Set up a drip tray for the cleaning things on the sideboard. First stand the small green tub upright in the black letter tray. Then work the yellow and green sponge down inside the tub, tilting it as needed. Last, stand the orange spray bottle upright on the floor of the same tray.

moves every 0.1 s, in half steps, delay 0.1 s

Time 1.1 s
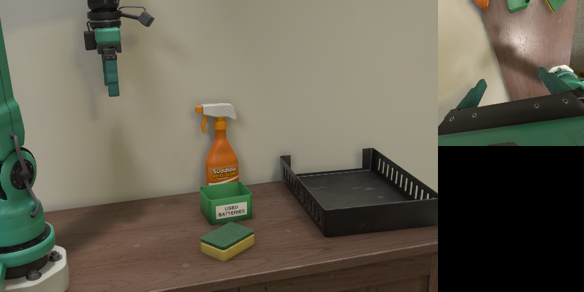C517 R439561544500600500525500403110

hold
R511508499
R530522498
R555544497
R578562496500498500500
R595574494
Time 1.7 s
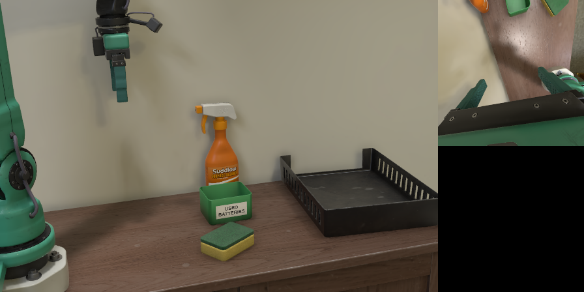C517 R445566544500600500525500403110

R606580493
R610584492500498500500
R610586492
R612586493
R612586493501498498500
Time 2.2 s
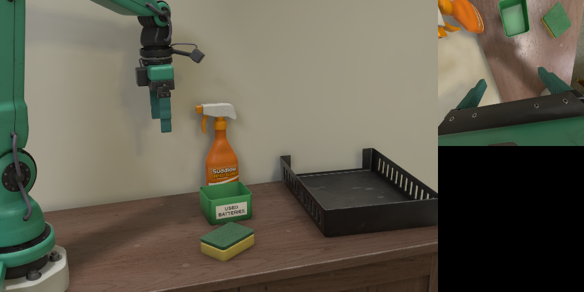C517 R467582542499600499527499404110

R612586493
R610588492501498498500
R604590494
R593594494
R572588496501498498500
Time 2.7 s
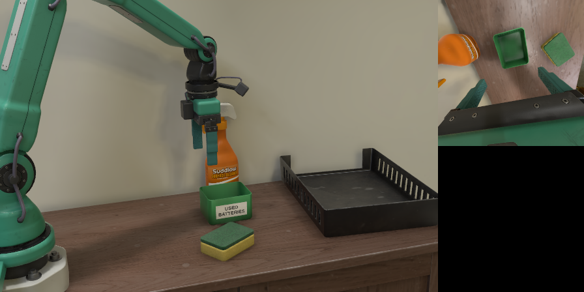C517 R489600541499600500528500404110

R547576497
R523552498
R510528501
R504512501500500500500
hold
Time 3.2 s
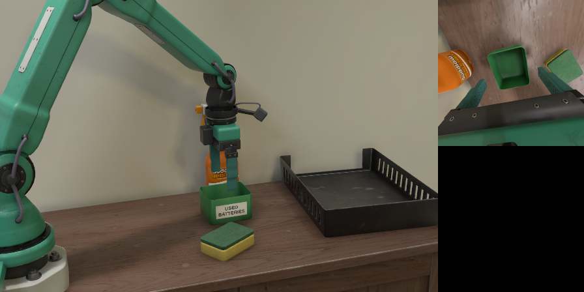C517 R497613540500600500528500404110

hold
hold
R500518500
R500536500
R498554499
R500560500
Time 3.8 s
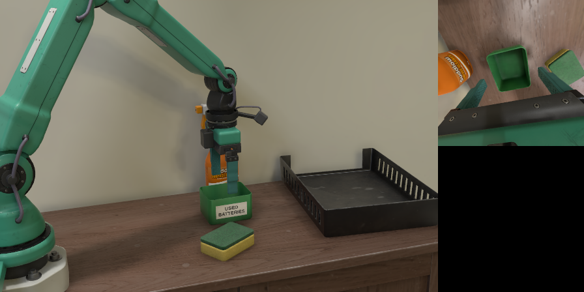C517 R497615540500600500528500404110

R498560499
R498554499
R498536499
R499520502
hold
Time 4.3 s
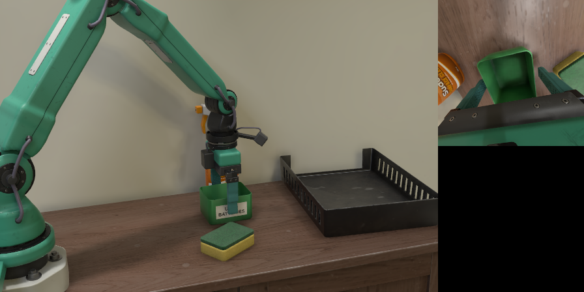C517 R497626540500600500528500404110

R500502500500500500466
hold
hold
hold
hold
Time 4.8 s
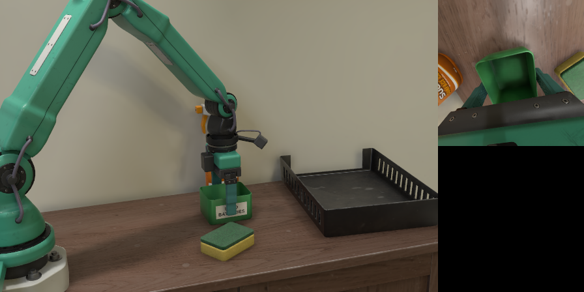C517 R496628540500600500528500404084

hold
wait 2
R502474501
R506448500501500498500
R525420499
R547410497501498498500
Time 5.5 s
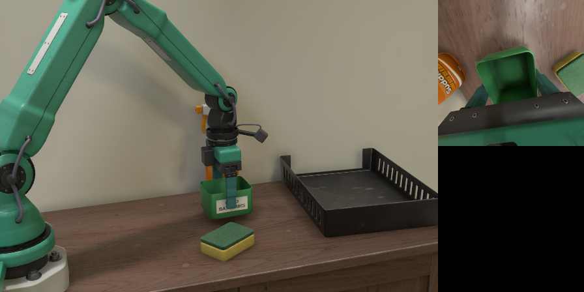C517 R497624540500600500528500404084

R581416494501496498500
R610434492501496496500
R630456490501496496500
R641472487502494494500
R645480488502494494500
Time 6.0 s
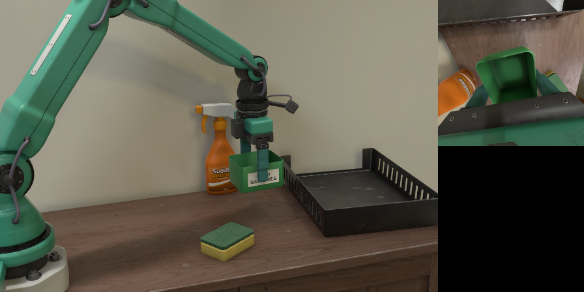C517 R516608539502600501531500405084

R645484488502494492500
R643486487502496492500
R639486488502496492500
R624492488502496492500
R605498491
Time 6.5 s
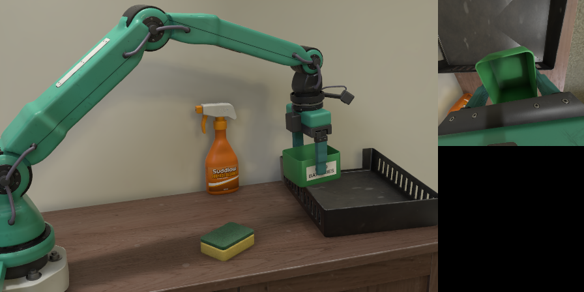C517 R546605536505600502534500406084

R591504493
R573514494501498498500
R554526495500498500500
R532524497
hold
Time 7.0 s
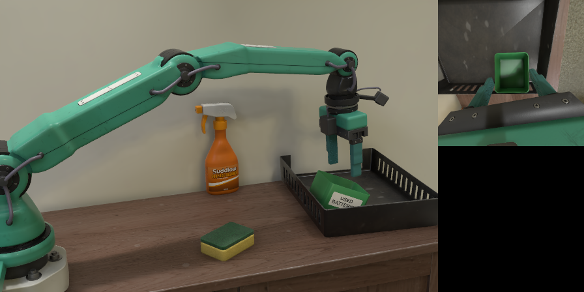C517 R562607534507600503536500407076

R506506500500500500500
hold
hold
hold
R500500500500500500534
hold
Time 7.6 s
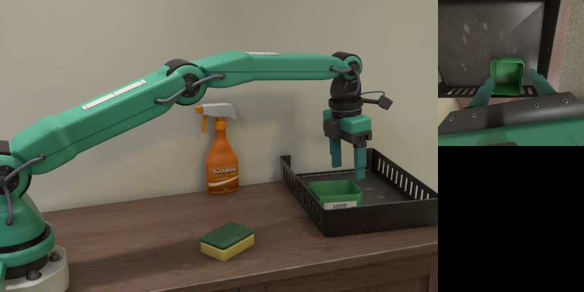C517 R563609534507600503536500407076

hold
hold
R499502502500502500500
R493516504499516504500
R487532509500532508500
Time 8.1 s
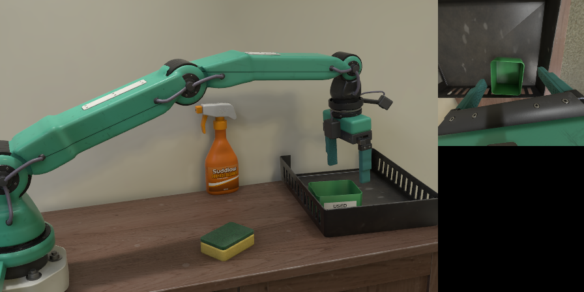C517 R563609534507600503536500407110

R480546511497544512500
R478554512497544512500
R477558508498532508500
R476560504499518504500
R479554500499508502500
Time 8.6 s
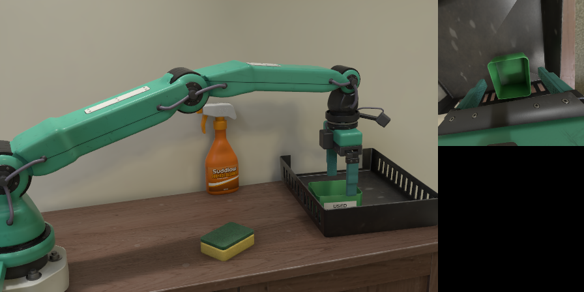C517 R560618536501600500511500401110

R482548499500504500466
R488532499
R494516498500500500500
R498506499
hold
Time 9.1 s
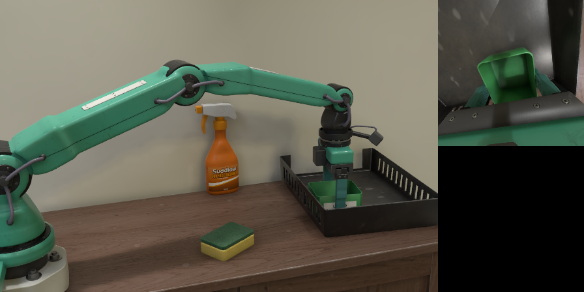C517 R556626536500600500507500400084

hold
R502498499500496500500
R507490498500490500500
R520484495501476496500
R533480493502462494500
R538482492502458492500
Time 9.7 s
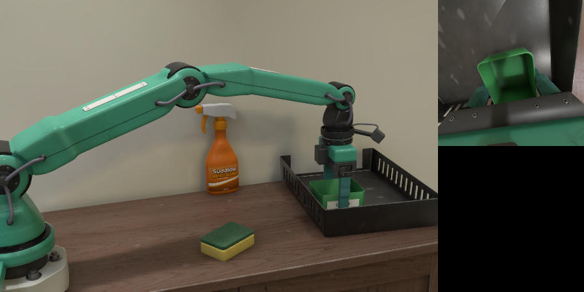C517 R558624536501600500516500401084

R536486492502460494500
R524490495501472496500
hold
hold
hold
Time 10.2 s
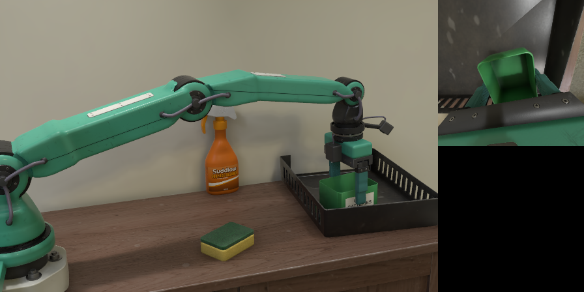C517 R564622535504600502536500407084

hold
R500510500500500500509
R502520501
R502526501
R503524503501500498525
R503516503
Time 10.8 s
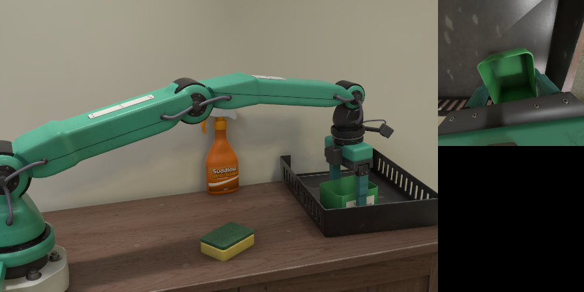C517 R564624535504600502537500407085

hold
hold
hold
hold
R500478500501500498500
R501454498502500494500
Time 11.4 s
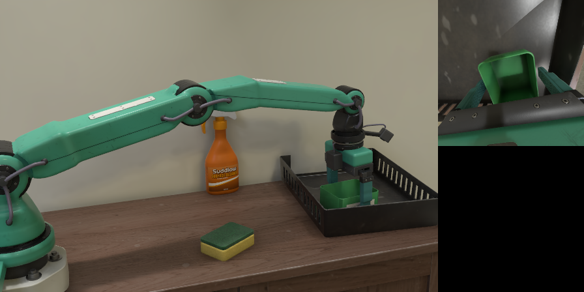C517 R564626535505600502537500407110

R489436495502498494500
R474436488501496496497
R456448479501492498500
R439464472498488499500
R426478466498486501497
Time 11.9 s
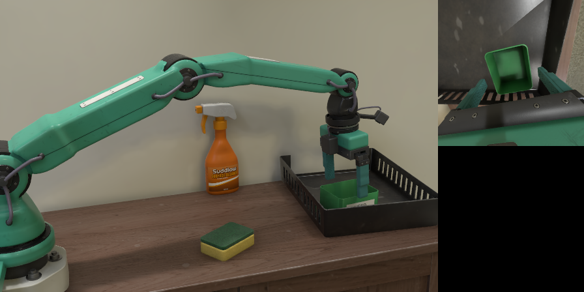C517 R561616534508600503539500408106

R414488461497484503500
R401496455496482505500
R388502449496478505500
R379504442496478507495
R374504439496476507500
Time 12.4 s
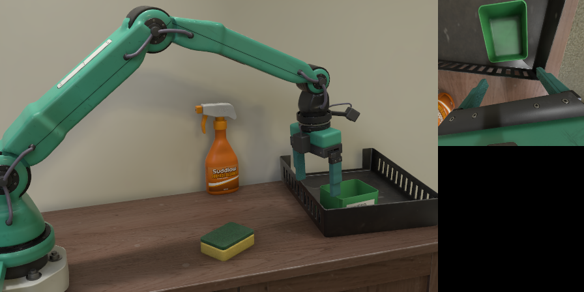C517 R543613526506600502549499413103

R373506436496476507500
R373506436496476505500
R373508434496476505497
R377510435496476505500
R382516439498476506500
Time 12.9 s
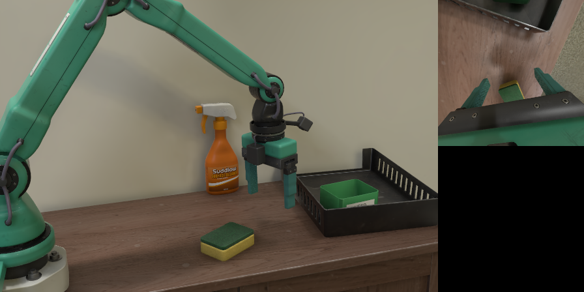C517 R520614514503600501562499422095

R402524449498480506500
R429532463499486504500
R459528478
R480518490
hold
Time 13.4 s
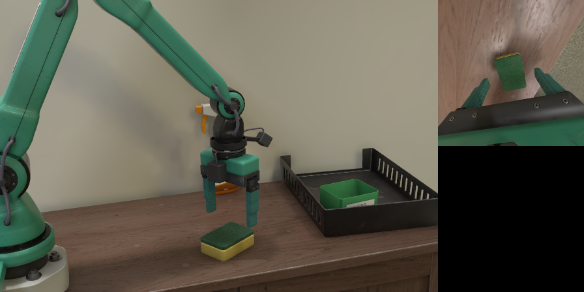C517 R499619503500600500573500432095

hold
hold
R500502500
R505512506
R510526509
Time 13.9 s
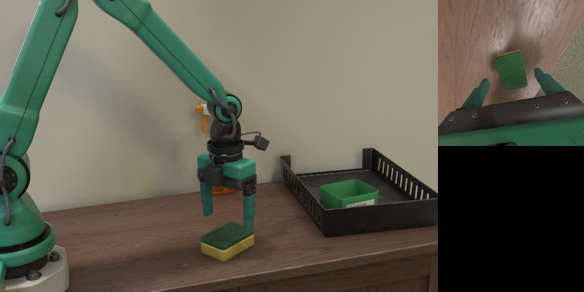C517 R498620503500600500573500432095

R516538515
R518544518
R518542518
R515538515500498500500
R510526509
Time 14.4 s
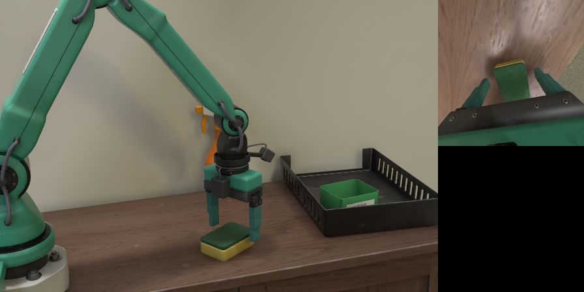C517 R501627506499600500573500432095

hold
hold
R502500501500500500460
R502500501500500500460
R500500500500500500460
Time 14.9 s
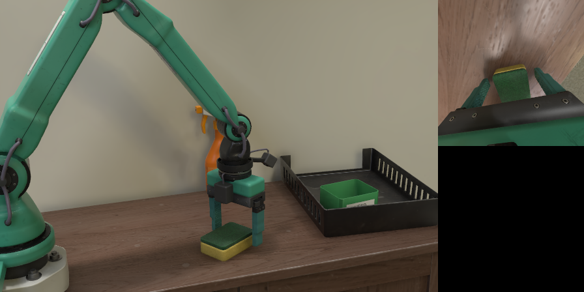C517 R502630507499600500574500432090

R500500500500500500471
hold
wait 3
R504482501501502498500
R513462506501504496500
R539442517503508488500
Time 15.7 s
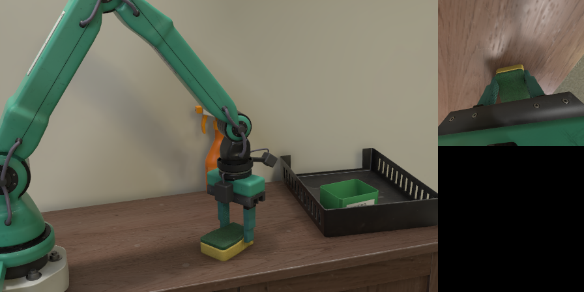C517 R502630507499600500574500432051

R566434530507512483500
R592436543511516476500
R606440549512520472500
R616446554515522469500
R619448555517522470500
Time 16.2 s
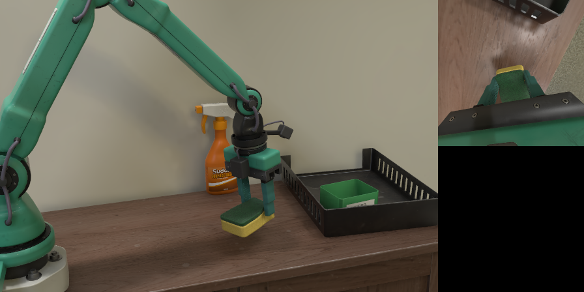C517 R514618512510599504568496427051

R619448555520522468500
R619448555520520468500
R619448555522520469500
R621448556522520469500
R621448556523520469500
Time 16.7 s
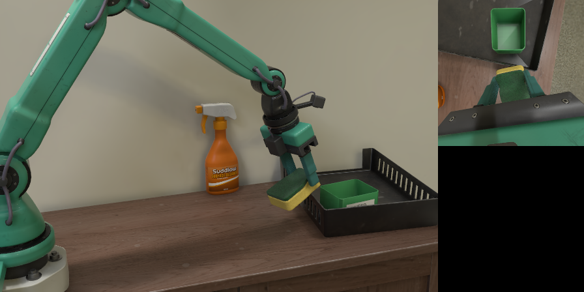C517 R541607524535593513553492416051

R619452555525520472500
R612462551524518474500
R599474545522516475500
R574494534516512482500
R548510522512506489500
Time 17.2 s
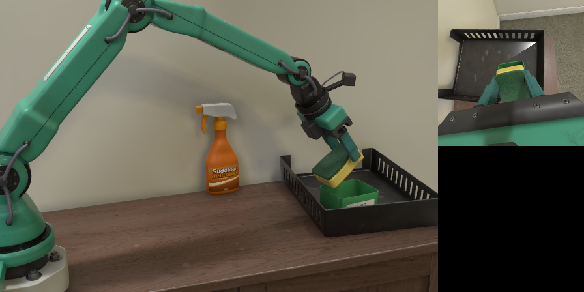C517 R564598535554581521540497408051

R524514511506504493500
hold
hold
hold
hold
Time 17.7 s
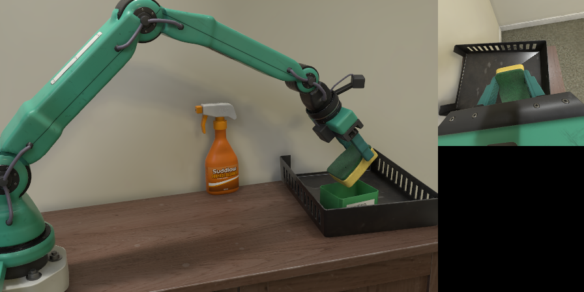C517 R571599537559577523537500407051

R498518499
R496536499
R494554498
R492560498
R491558495
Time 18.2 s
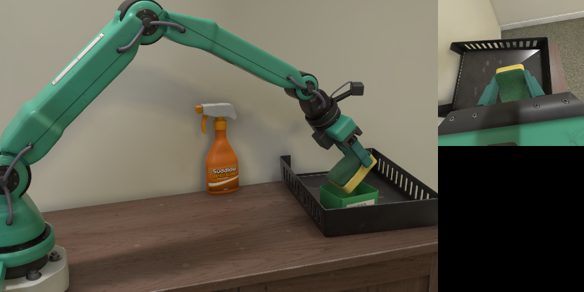C517 R570604537559577523537500407051

R489554495
R487544494
R487536494500500500523
hold
R494512498
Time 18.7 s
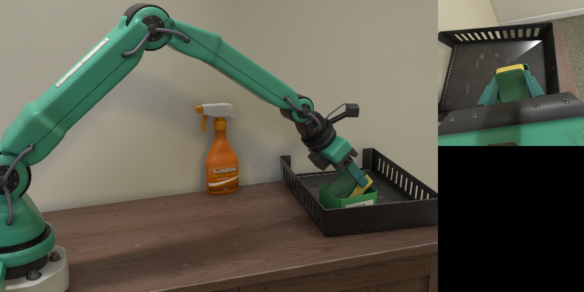C517 R568614536559577523537500407051

hold
hold
hold
R500498500499500502500
R502492501495500509500
R504484501493500517500
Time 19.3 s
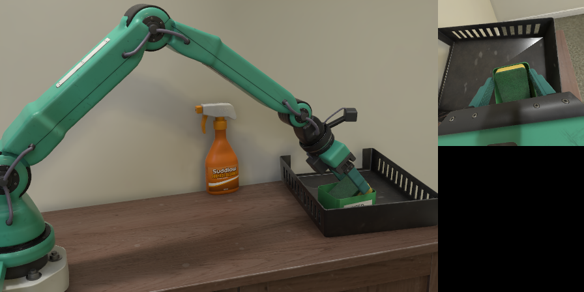C517 R567616536559577523537500407074

R504476501489500524500
R504472501488500528460
R504472501488500526500
R504476501491500523500
R502484501494500515500
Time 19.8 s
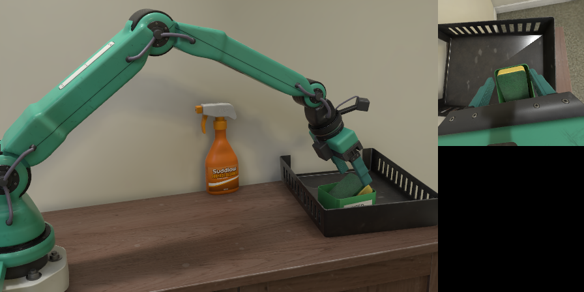C517 R568611536546587518537499407073

hold
hold
hold
hold
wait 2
R502518501495500509500
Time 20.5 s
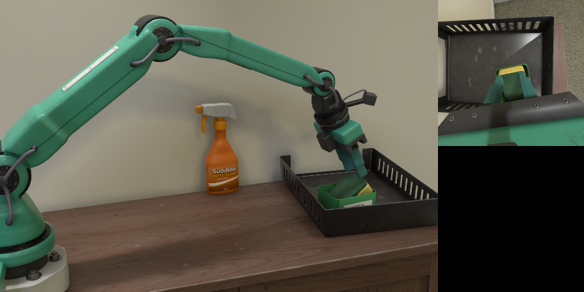C517 R568609536540590516537500407034

R502534501492500521500
R504550501490500526500
R503552503490500528500
R501554502490500526500
R501552502491500523500
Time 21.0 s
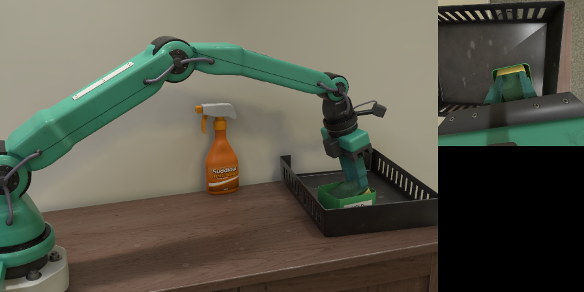C517 R569616537529595511537500407034

R502548501493500519500
R504542501494500515500
R504528501
R502516501
R500508500499500502500
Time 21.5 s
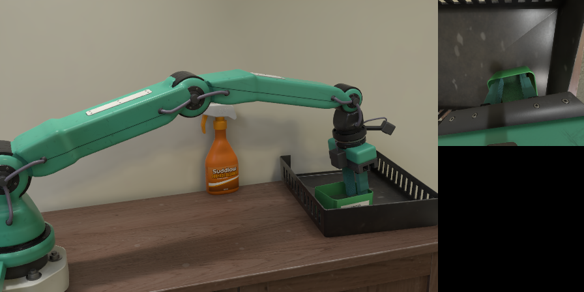C517 R570624537516599506537500407034

R500506500
hold
hold
hold
R500482500
R499456502501498498503
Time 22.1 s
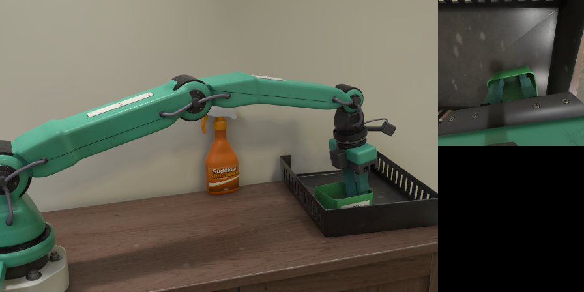C517 R570625537515599506537500407034

R493424504502494494500
R481400509500486492510
R457398519498474491500
R436404527496462493509
R413414535493452494500
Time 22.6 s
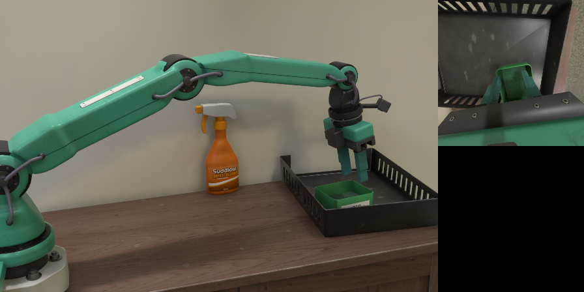C517 R567611538518598507543499410044

R399422542493446494510
R389428547491440493500
R384434548491438493510
R382436547491438493500
R380438549491438493509
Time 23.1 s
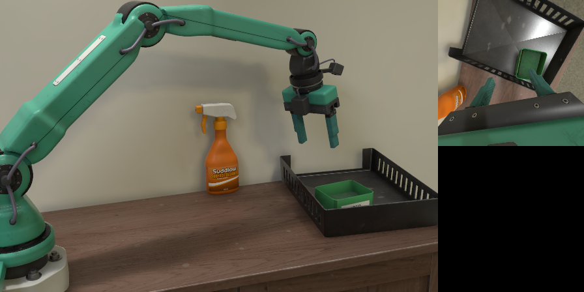C517 R547594547520597510574492433073

R380438549491438493500
R381440551491438493509
R381440551492438491500
R381440551494438492510
R379440551495436490500
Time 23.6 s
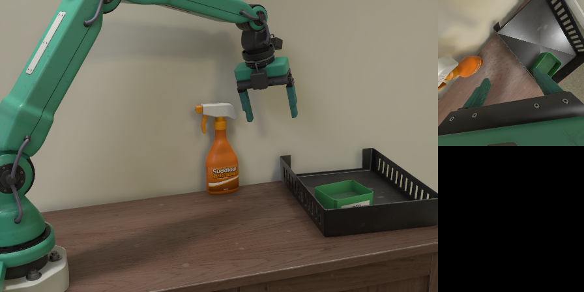C517 R525583556520597514594485468091

R379442551495436490507
R384454548495440490500
R394470544496446493500
R417494534495458494500
R445514524497472497500
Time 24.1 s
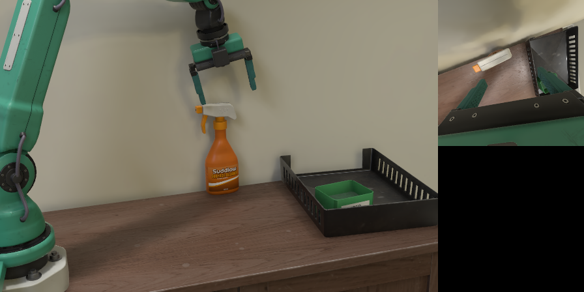C517 R499571567519596519596477516108

R469518514
hold
R495504503500498500500
R498502501
hold
